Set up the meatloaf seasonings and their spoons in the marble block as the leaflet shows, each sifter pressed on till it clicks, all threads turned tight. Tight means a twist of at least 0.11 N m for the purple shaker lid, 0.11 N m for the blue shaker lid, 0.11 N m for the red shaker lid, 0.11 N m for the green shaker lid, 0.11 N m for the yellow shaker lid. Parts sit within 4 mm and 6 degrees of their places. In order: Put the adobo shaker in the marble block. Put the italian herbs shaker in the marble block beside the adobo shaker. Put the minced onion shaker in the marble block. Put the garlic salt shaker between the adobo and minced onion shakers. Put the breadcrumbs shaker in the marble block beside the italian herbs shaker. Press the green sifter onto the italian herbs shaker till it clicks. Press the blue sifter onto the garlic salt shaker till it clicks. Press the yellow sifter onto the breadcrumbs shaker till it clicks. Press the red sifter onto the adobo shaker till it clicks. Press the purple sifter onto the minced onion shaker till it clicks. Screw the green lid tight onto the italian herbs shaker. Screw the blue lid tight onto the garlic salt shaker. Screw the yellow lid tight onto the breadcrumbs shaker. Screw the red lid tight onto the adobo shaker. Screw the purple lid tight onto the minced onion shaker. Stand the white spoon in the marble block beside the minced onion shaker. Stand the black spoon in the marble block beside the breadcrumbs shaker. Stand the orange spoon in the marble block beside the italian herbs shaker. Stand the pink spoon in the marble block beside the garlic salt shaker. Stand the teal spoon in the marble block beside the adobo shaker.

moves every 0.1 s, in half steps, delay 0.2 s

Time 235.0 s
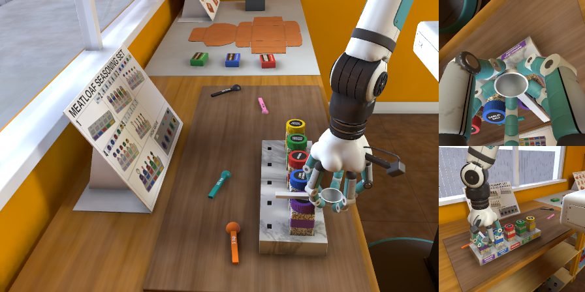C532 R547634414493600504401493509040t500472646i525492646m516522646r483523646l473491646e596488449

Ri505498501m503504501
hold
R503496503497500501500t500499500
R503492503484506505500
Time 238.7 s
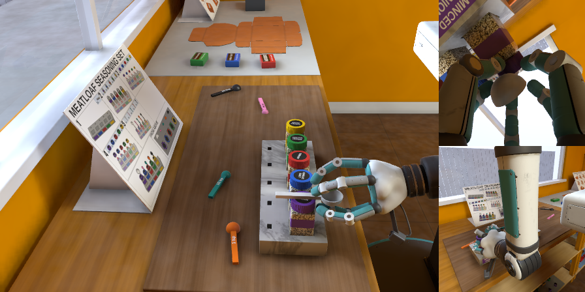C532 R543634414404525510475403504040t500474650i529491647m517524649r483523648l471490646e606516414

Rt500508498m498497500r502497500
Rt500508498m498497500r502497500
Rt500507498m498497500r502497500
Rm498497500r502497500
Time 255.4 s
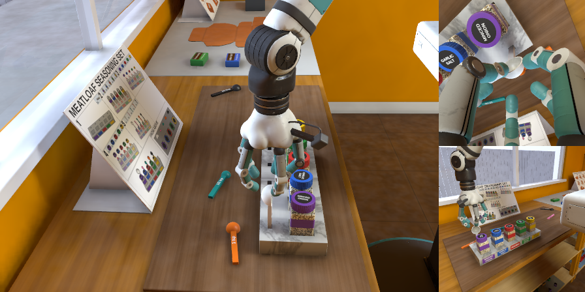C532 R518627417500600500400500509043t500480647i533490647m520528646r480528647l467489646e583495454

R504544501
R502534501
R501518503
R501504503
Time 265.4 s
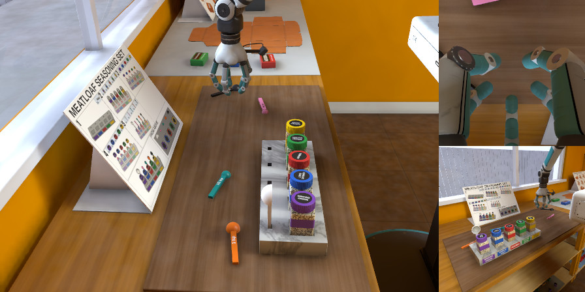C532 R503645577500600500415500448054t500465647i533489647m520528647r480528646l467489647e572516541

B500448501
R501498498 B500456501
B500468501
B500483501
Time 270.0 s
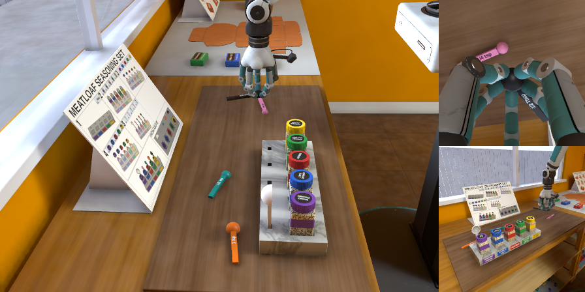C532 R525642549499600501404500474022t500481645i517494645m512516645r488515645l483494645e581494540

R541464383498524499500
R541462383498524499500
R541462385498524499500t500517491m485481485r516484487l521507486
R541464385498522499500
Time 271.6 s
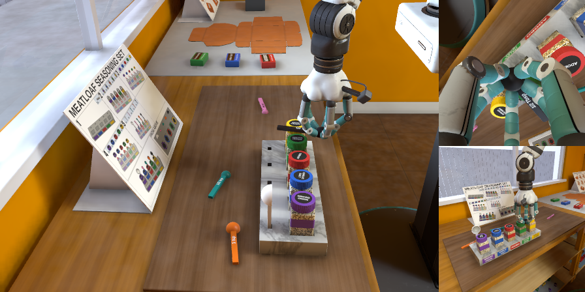C532 R552627466500600501403500526023t500481645i518494645m512516645r489516645l483494645e602483501

hold
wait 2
R501498503
R501498504
hold
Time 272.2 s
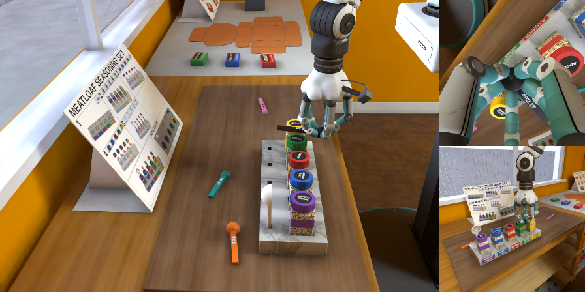C532 R553627466500600500404500526023t500481645i518494645m512516645r489516645l483494645e602483501

hold
hold
R503506503499498497500
R504516506499496497500
R502522507
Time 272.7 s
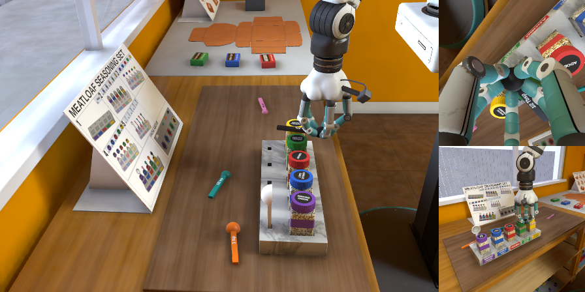C532 R552627466500600500403500526023t500481645i518494645m512516645r489516645l483494645e602483501

R503520505500498500500
R501510503r515487489l519504488
hold
hold
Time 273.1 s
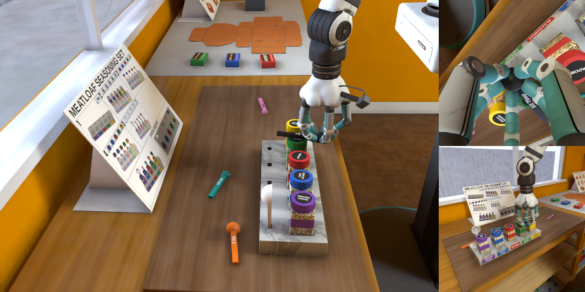C532 R553632467501600500403501524023t500481645i518494645m512516645r489516645l483494645e599485500

Rt500511494i484505491m489487490r511490492l514503491
Rt500504498i494502497m496495497r504496497l505501497
Rt500499500i501500500m500501500r500501500l499500500
hold
Rm500500499r500501500
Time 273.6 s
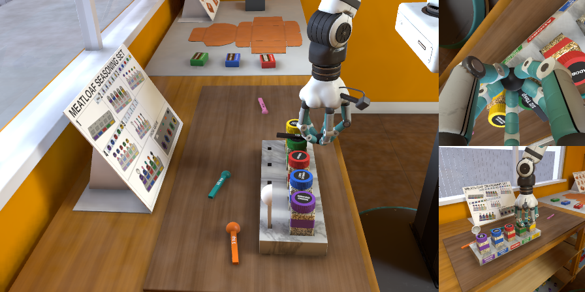C532 R553632467501600500403501524025t500480646i519494646m513517646r488517645l482494645e599485500

Rt500499500i500500499m500500499l499500500
Rt500497500i502499500m501502500r499502500l497499500
Rt500492500i508497500m504506500r496506500l492497500
Rt500491500i510496501m506509501r493510500l491497501
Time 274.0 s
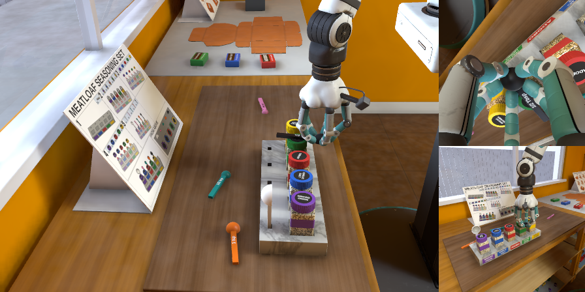C532 R553632467501600500403501524028t500478646i520494645m514518645r487518645l481494645e599485500

Ri508497501r494508501l492497501
Rm502503501r497504501l495498501
Rt500498501r500500501l497499501
R503498503497502501500
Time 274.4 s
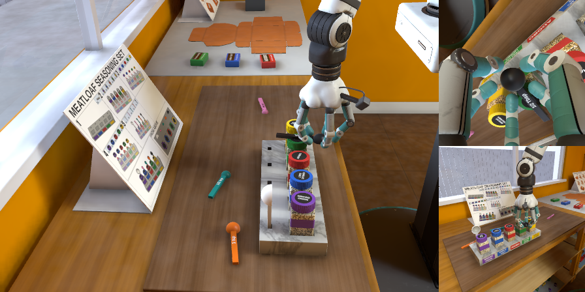C532 R553632467501600500403501524047t500470646i529490646m519526646r481526646l471491646e599485500

R505498504487508508500
R504498506477516518500
R504498508478516522500
R504498506483512520500
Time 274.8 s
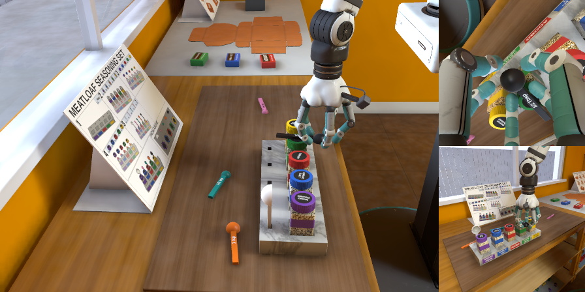C532 R553632467494599491405497530047t500468647i529490646m519525646r482525646l470490646e601483503

R505498504485510518500
R505500504489510528500
R507502504494512544500
R510502501501510553500
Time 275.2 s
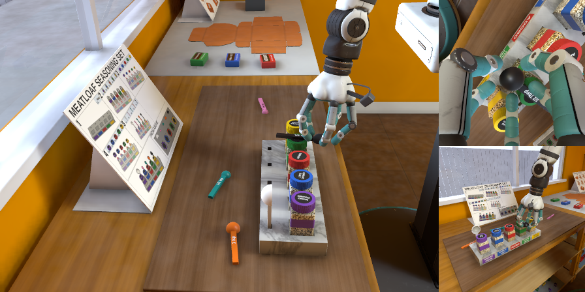C532 R553632468476595482409485539047t500468647i529490646m519525646r482525646l470490646e604480504

R508502501512506553500
R506504500521502549500
R503506497528500549500
R501508496535500554500
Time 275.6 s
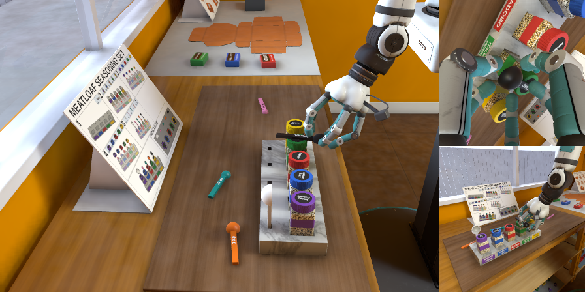C532 R553632468441580490424449540047t500468647i529490646m519525646r482525646l470490646e608484493

R497508497539502553500
R495508496541506554500
R491506497539510553500
R485506499538516551500
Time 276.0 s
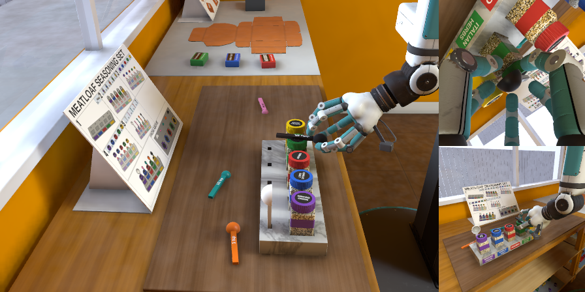C532 R551633468415551511452415521047t500468647i530490646m519525646r482525646l470490646e610500471

R489504501525512534500
hold
R499500502501502503500
hold
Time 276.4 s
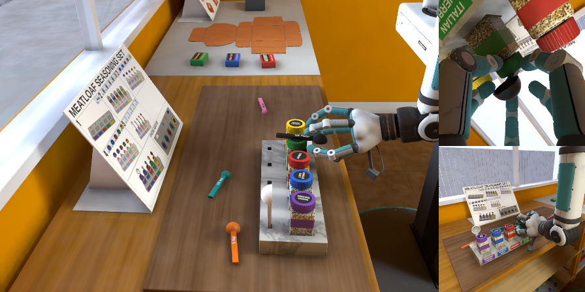C532 R549633468407526525475403507047t500468647i530490646m519525646r482525646l470490646e610515459

hold
hold
hold
R499498502498498499500t500503500i498501500m498498500r501498500l502501500
R497498501496496501500t500506500i496502500m497496500r503496500l504502500
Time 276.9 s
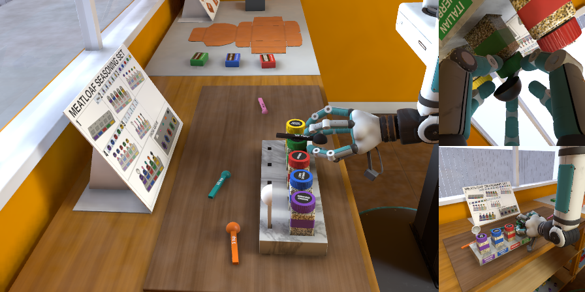C532 R549634468407526526475403507047t500468647i530490646m519525646r482525646l470490646e610516459

Rl505502500
R501500503500500500500t500506500i496501500m497496500r503496500l505501500
Rt500506500i496501500m497496500r503496500l505501500
Rt500506500i496501500m497496500r503496500l505501500
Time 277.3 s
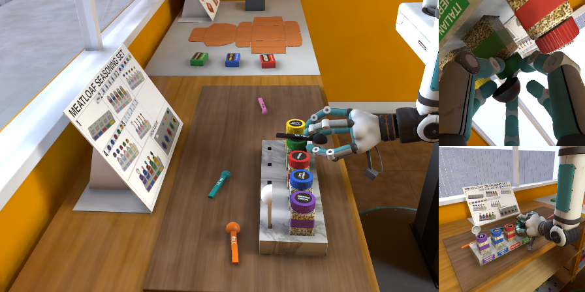C532 R548633468406526524475403508038t500474647i526492646m516522647r484522647l474492647e610516459

Rt500506500i496501500m497496500r503496500l505502500
Rt500506500i496502500m497496500r503496500l505502500
Rt500506500i496502500m497496500r503496500l505502500
Rt500506500i496502500m497496500r503496500l505502500
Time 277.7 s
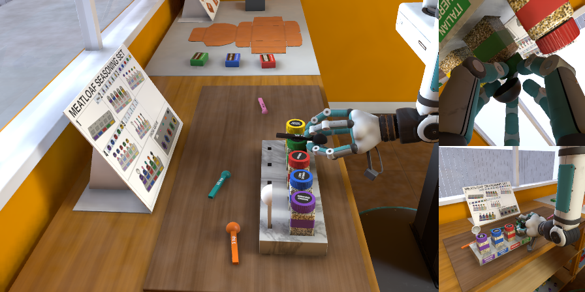C532 R548634468407526524475403508026t500481647i522493646m513518647r487518647l479493647e610516459

Rt500506500i495501500m497496500r503496500l505502500
Rt500506500i495501500m497495500r503495500l505502500
Rt500506500i495501500m497495500r503495500l506502500
Rt500506500i495502500m496495500r504495500l506502500
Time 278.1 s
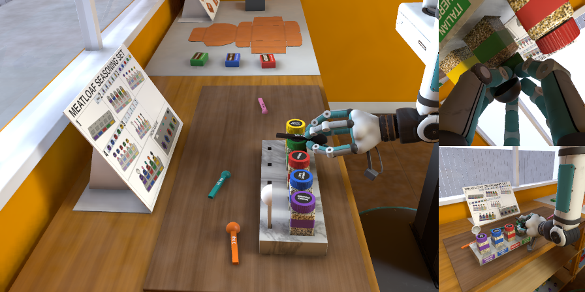C532 R548634468407526524475403508013t500488647i517495647m510513647r491513647l485495647e610516459

Rt500501499i495502500m499499499r500499499l502500499
Rt500506496i495502497m495494496r504494496l507502496
Rt500511493i488503492m491488491r508488491l514504491
Rt500516490i483505488m488483487r512483487l520506487
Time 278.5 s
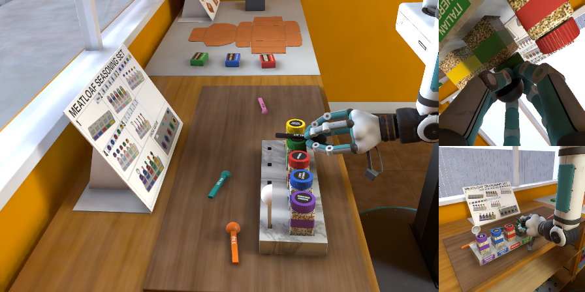C532 R548634468407526524475403508010t500490648i514496648m508511648r492512648l487496648e610516459

hold
hold
R497478509490496486500
R494458517480494472500l518504489
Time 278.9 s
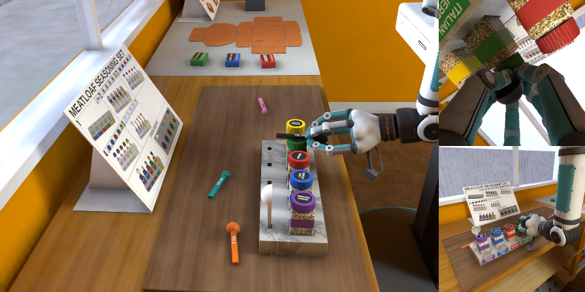C532 R548634468407526524475403508006t500492647i512497646m507510647r493510646l488497647e610516459

R493450527472496465500
R490454530469496460500
R485460533466496457500
R480464535464498456500
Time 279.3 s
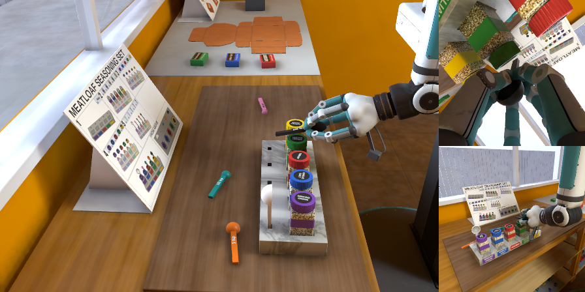C532 R547626471414548515456413522006t500492647i512497646m507510647r493510646l489497647e609492479

R476468540465496454500
R471472543467494453500r509483488
R470480545474492451500
R468486540482490452500
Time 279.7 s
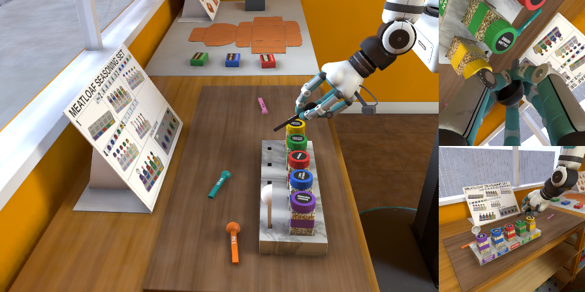C532 R543620479434575496430441540006t500492647i512497646m507510647r493510646l489497647e612476507

R466492537490486454500
R467498529496484461500
R471506522503482465500
R475508517507482466500m490483488l517504490
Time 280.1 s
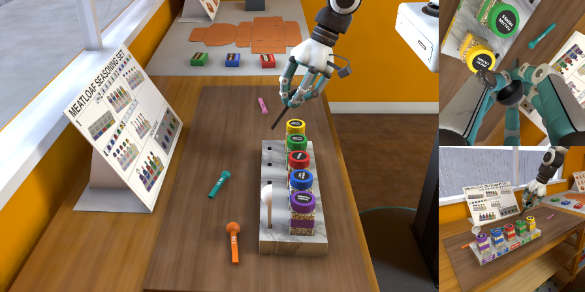C532 R536617487465592482411473538006t500492647i512497645m507510647r493510646l489497647e609475518

R472510514511480466500
R466518508517472461500
R466528501520470460500
R473536497520474467500
